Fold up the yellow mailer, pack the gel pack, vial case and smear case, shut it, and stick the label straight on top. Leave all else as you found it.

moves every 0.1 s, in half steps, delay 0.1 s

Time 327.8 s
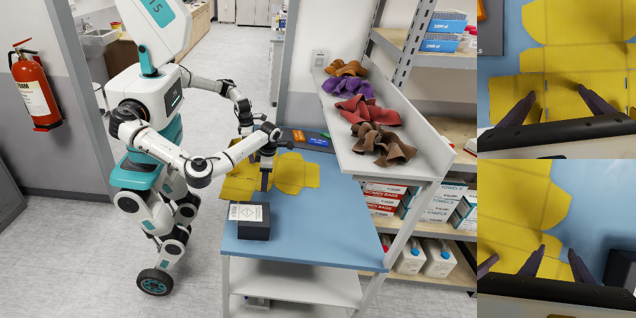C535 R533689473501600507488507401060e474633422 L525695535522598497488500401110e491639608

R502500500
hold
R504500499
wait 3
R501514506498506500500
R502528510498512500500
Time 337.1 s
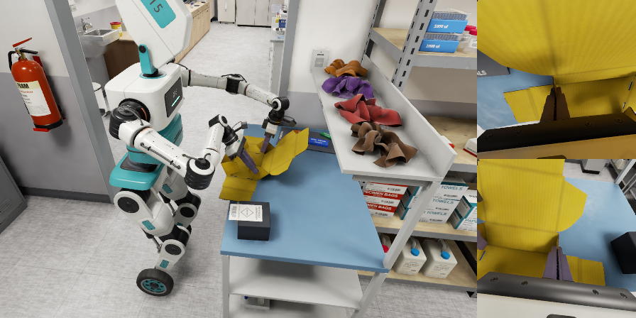C535 R526684488562577485477500403001e474635423 L536692539478597506479501402002e500626590

hold
R498500502
R492492503500500502500e504488497 L502502498497500496500
R471464507502500514500e516450498 L500504500496500485500
R447436510508502523514e520422499 L498504500493500471500
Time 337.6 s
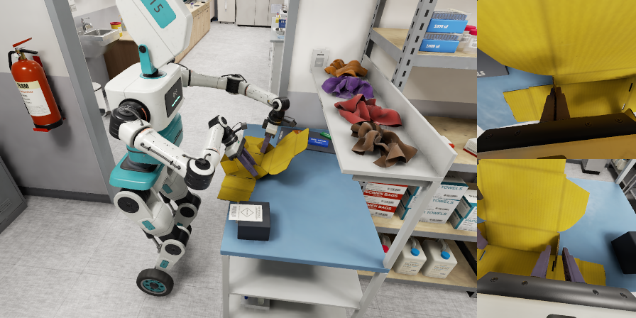C535 R525683488560578485477499403029e476631423 L536692539479598506478501402002e499626592

R439442512516520526500e516426500 L498506500490500465500
R447464508524540523530e513436504 L496506501490500465500
R460484506529556516500e509448509 L496506503492500465500
R471498507530564511540e507466507 L494506503493500467500
R473504506530566510530e503490504 L494508503493500469500
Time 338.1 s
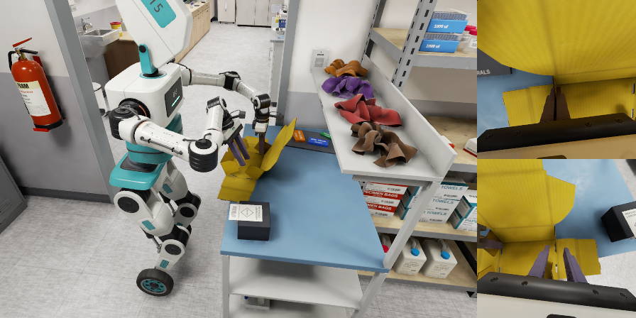C535 R513672490542590487452510413046e478617424 L535693539509600499478501402002e495627607

R473504506528566510525e502488500 L496508503493500469500
R475502508530566510500 L496508501493500467500
R475504510530566510517 L496510501493500469500
R477502508530566510500 L496510501495502483500
R477504508530566510517 L498514500
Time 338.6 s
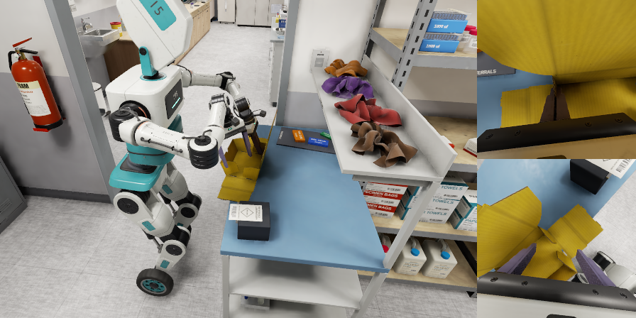C535 R505673492526596492407522470110e478617423 L534694539542590491479500402002e488632619

R477504510530566510500 L498518500
R479508509526562508500 L498522500
R487524506515538504500 L498524500503500504500
R500538502
R518534497
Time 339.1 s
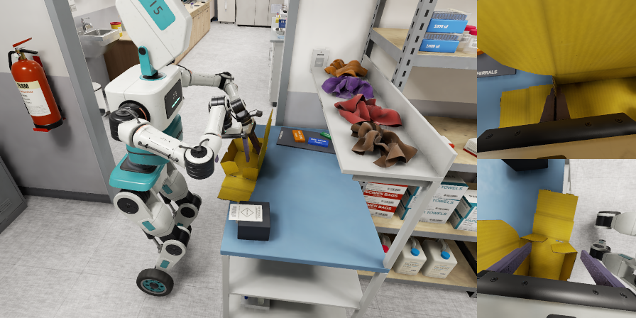C535 R499676494519598502404518521127e476622420 L534694539545589490479500402002e488633619

R533522493
R543508491
R545504489
R531506493502500500500
R514512498
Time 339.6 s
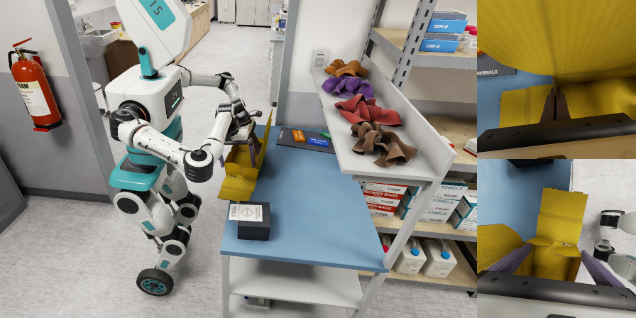C535 R507681493518598502404517521127e475624419 L534694539545589491479500402002e488633619

R506512501500500500500
R506510501
hold
hold
hold
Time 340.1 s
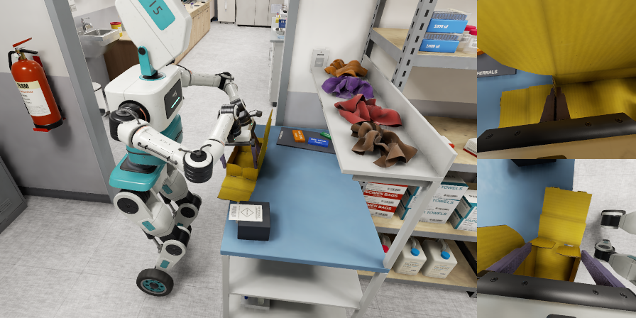C535 R508682493518598503404517521127e475625419 L534694539545589491479500402002e488633619

L498512500501502508513
L498504500501502508538
L498502500
L498502498501500504500
hold
L502500500
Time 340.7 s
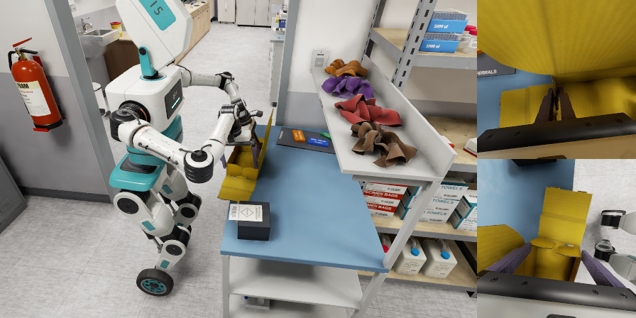C535 R508682493518598503404517521128e475625419 L534694539543590491478500402025e488632619

hold
L500500502500500500500
L491500507499504492500
L478500514498508486500
L468502515498506490500
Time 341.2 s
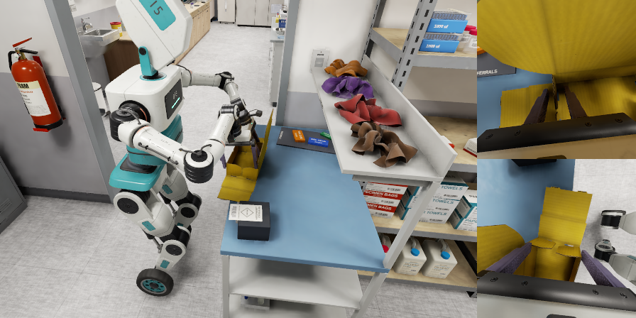C535 R508682493518598503404517521128e475625419 L533694540544589490477500403040e487632620

L465504511499502496460
L479502505
hold
hold
L502502500
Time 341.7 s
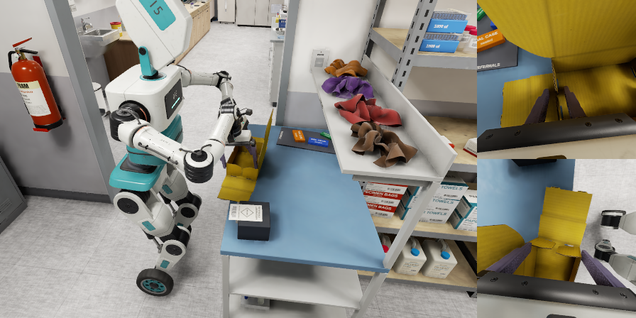C535 R508682493518598503404517521128e475625419 L526694542549587488474501403027e483633625

hold
R504508499 L500504500
L500510500
R502504502 L500516500
R491482507500504500500
R479462509500504498488
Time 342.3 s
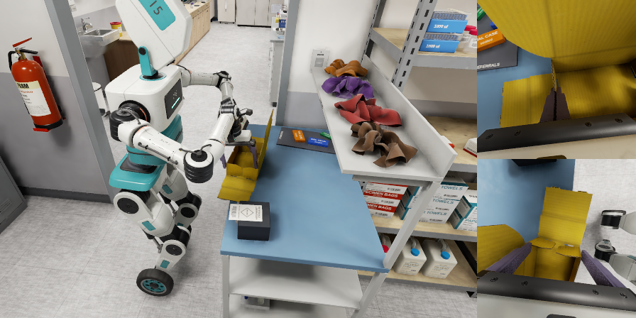C535 R508681493518598503404517522127e475625420 L526694542549587488475501403002e483633625

R471474482497480494500
R467504446493452491477
R467520430490440489500
R467522432490440489466
R465522435491440491500
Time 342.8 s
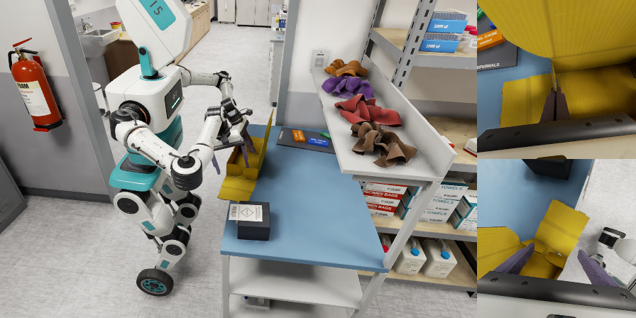C535 R500679482525597505404525488102e468623409 L526694542549587488475500403002e483633625

R467520432491438491489
R467520432492438489500
R465520433492438489489
R465520433490440489500
R467520432490440489489
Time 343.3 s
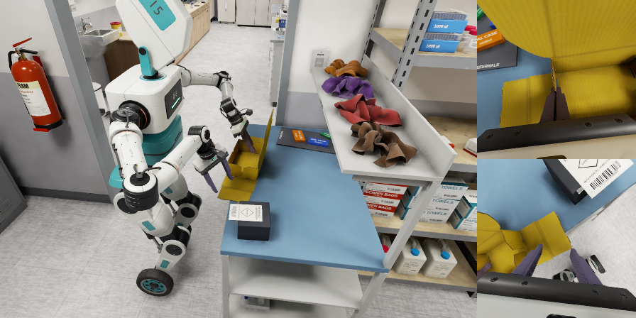C535 R490684464530594514431531435071e441622388 L526694542549587487475500403002e483633625

R465522433490438489500
R468520436490442489500
R480512461493464493500
hold
hold
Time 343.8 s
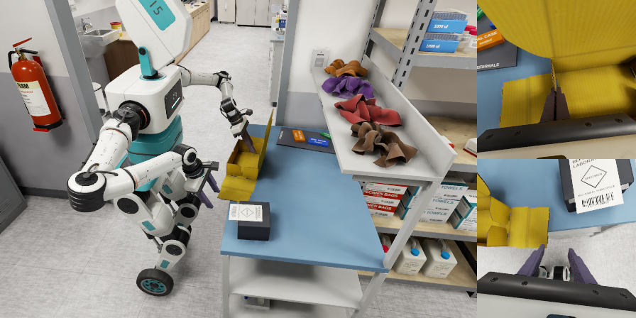C535 R482689449531593521469530410060e411617381 L526694542549587487475500403002e483633625

hold
R502530498504498499500
R503560493508498499500
R503570493508498497500
R502562500508498497500
